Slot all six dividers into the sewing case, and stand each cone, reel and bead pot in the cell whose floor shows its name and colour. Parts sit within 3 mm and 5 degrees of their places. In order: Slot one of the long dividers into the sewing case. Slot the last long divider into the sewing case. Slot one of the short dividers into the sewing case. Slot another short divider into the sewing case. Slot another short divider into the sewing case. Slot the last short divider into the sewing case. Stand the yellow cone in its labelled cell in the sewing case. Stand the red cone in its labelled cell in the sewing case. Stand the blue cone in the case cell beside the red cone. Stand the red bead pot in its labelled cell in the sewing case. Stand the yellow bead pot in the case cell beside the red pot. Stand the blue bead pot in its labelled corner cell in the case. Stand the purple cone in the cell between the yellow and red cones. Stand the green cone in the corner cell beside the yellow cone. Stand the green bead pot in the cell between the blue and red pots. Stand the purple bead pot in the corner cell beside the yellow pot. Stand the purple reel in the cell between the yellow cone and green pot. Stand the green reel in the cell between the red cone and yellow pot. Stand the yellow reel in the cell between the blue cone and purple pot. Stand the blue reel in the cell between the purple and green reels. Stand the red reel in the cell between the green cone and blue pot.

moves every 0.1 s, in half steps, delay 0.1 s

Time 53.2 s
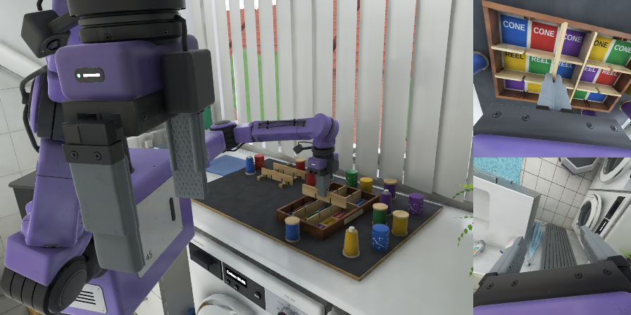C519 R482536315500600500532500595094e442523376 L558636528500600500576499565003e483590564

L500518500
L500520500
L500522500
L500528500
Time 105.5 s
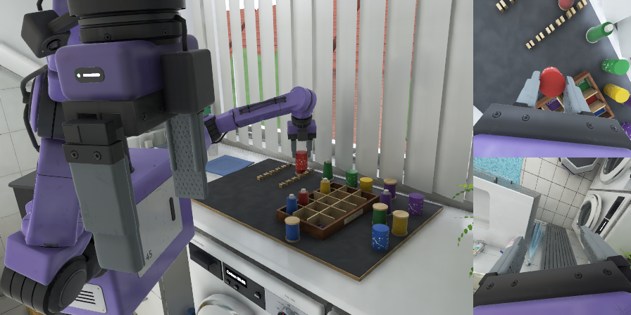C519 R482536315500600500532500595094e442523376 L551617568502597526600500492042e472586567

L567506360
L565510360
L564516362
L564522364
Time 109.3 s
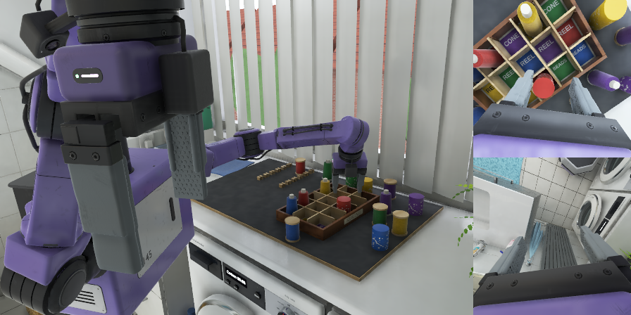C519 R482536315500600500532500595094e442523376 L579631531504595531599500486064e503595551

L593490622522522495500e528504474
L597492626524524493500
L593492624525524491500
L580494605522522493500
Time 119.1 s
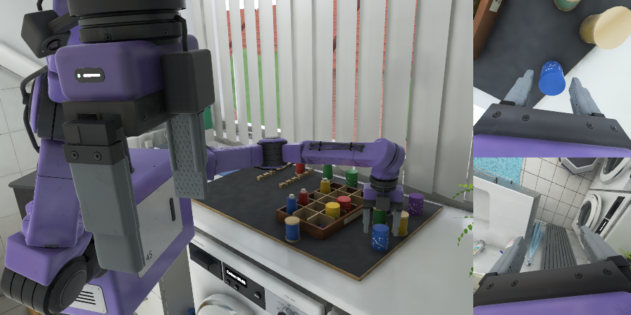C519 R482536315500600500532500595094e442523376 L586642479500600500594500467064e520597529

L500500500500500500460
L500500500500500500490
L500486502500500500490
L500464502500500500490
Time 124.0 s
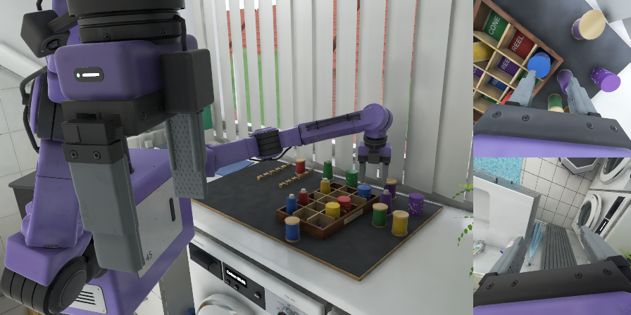C519 R482536315500600500532500595094e442523376 L602630533505599514592501460056e517591534

L541490456521512489500
L526492471514508493500
L515496485
L508498492
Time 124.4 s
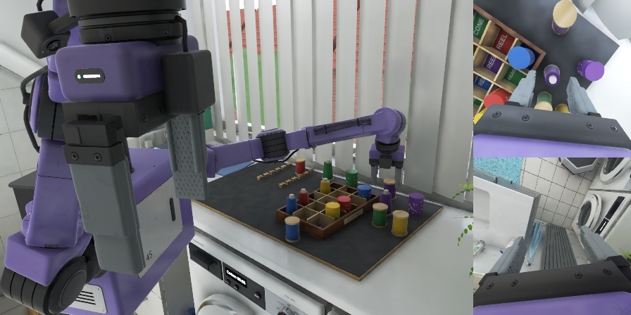C519 R482536315500600500532500595094e442523376 L607629527511597523589501455056e520591529

hold
hold
L500498500500500498500
hold
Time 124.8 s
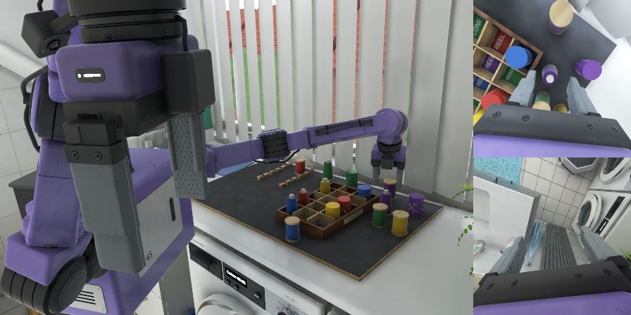C519 R482536315500600500532500595094e442523376 L608629527511597523589501455056e520590528

hold
hold
L496528500
L494554498
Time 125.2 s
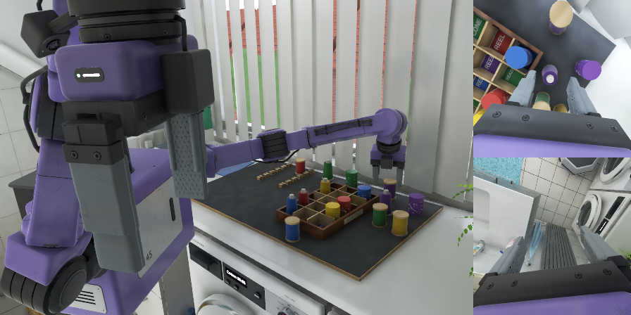C519 R482536315500600500532500595094e442523376 L608629527512597523589500455056e520591529

L494570498
L496566500
L498550502e498526504
L500532500e496518502
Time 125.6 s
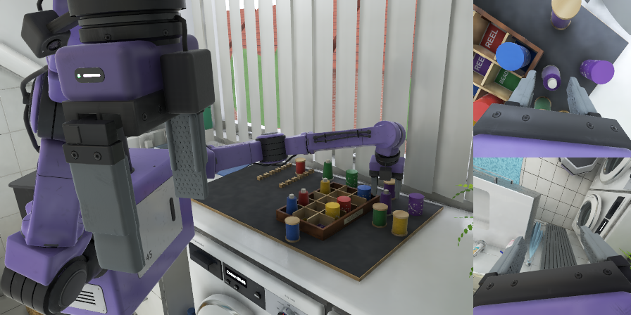C519 R482536315500600500532500595094e442523376 L607640527512597523589500455056e519595531

hold
hold
hold
L500502500
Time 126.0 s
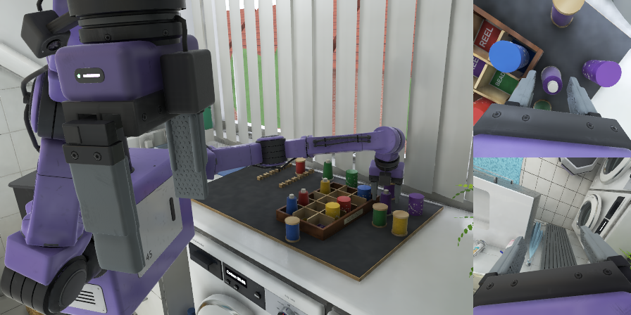C519 R482536315500600500532500595094e442523376 L607642527512597523589500455056e519596531

hold
hold
L500500500500500500460
L498498500500500500460
L498498500500500500462
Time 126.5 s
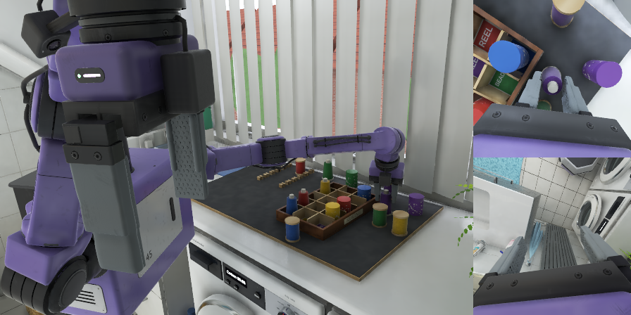C519 R482536315500600500532500595094e442523376 L607642527512597523589500455032e519596531

hold
L500496500
L500474500
L496448500
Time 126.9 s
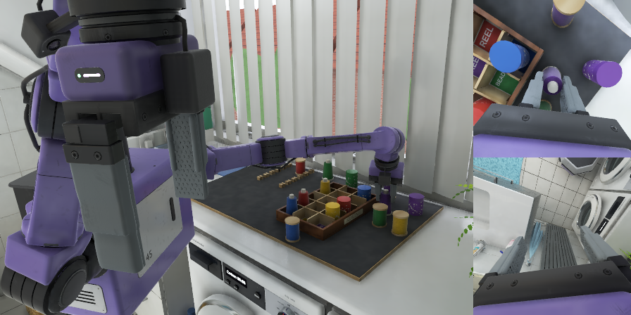C519 R482536315500600500532500595094e442523376 L607641527512597523589500455032e519596531

L486414503
L473394508
L453392515e478472541
L434402524
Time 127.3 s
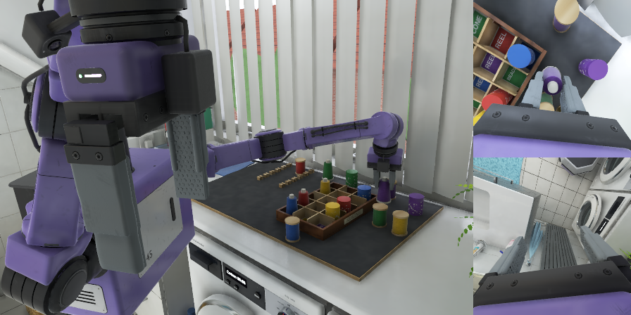C519 R482536315500600500532500595094e442523376 L604627527512597523589500455032e517590534

L412422531
L394438538
L375460545
L365478546
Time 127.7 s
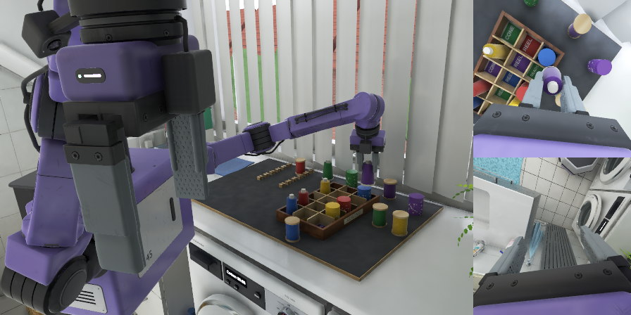C519 R482536315500600500532500595094e442523376 L589616533513596523589499455032e507588548

L359494548
L357506547
L365518544
L377526539
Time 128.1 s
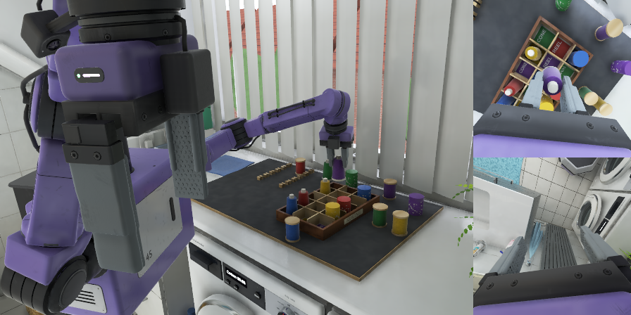C519 R482536315500600500532500595094e442523376 L567615540513596524589499455032e488588562

L408530529
L441530518
L469526510
L486520505
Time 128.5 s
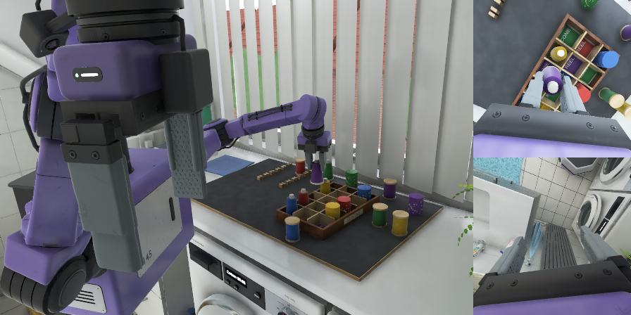C519 R482536315500600500532500595094e442523376 L555620544512597523589500455032e476589566

hold
hold
hold
hold
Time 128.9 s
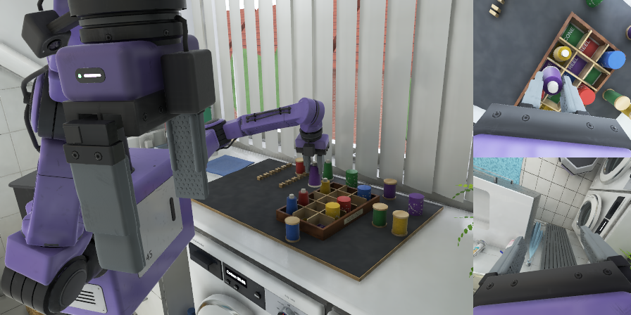C519 R482536315500600500532500595094e442523376 L555621544512597523589500455032e475589567

hold
L500524500
L500550500
L500570500
L500576500e488500501
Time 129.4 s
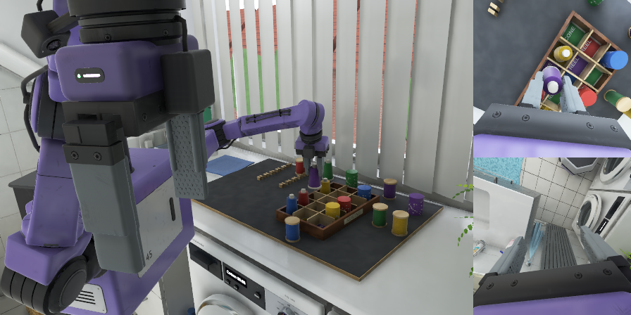C519 R482536315500600500532500595094e442523376 L555626544511597523589500455032e474590567

L500572500e490498501
L500564500e492496502
L500548498
L500534500
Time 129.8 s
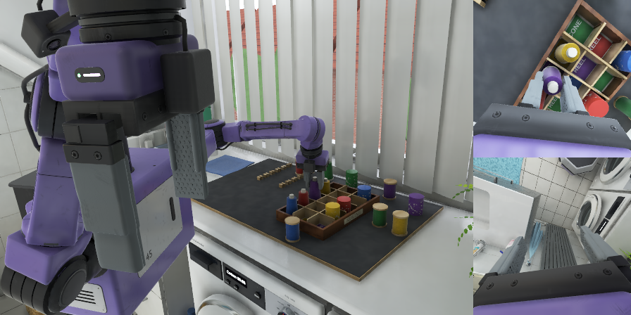C519 R482536315500600500532500595094e443523376 L555637544511597523589500455032e473589567

hold
hold
hold
hold
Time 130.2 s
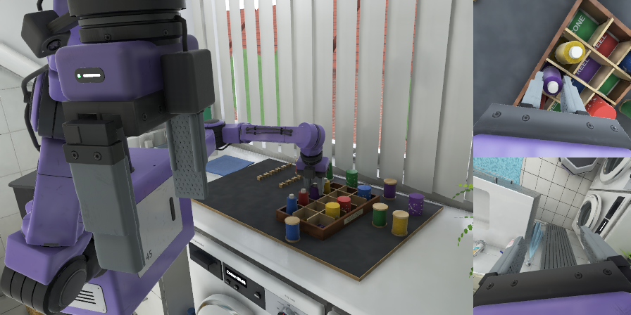C519 R482536315500600500532500595094e443523376 L555640545512597523589500455032e472589567

hold
L498500500500500500524
hold
hold
hold
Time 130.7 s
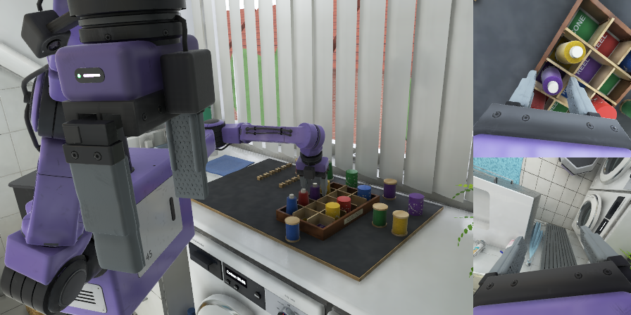C519 R482536315500600500532500595094e443523376 L555640545512597523589500455056e472589567

L500486498
L500464498
L504444504502502500500
L507434516
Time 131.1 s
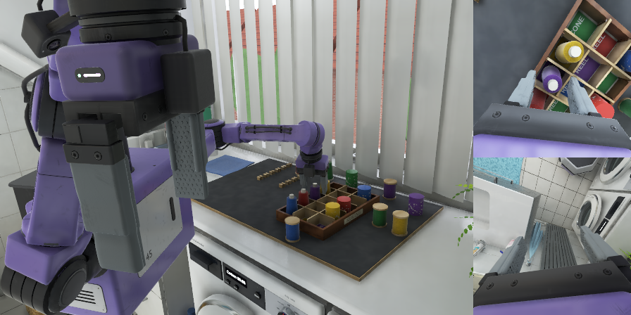C519 R482536315500600500532500595094e443523376 L555636544512597523589500455056e472589567

L518438541506506496500
L532448574512508493500
L544462605517512491500
L550472627521516489500
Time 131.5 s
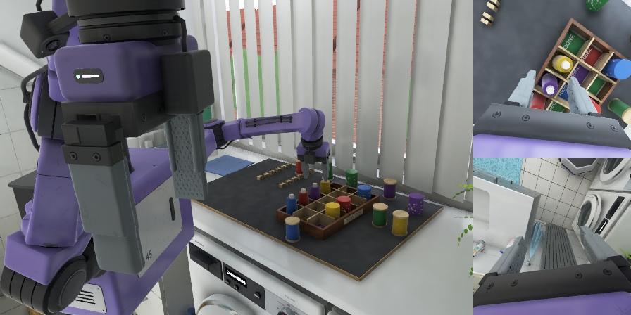C519 R482536315500600500532500595094e443523376 L559627554515595527587500451056e473589567

L556482638523518487500
L558490642523518485500
L559494644523518483500
L559498646523518483500
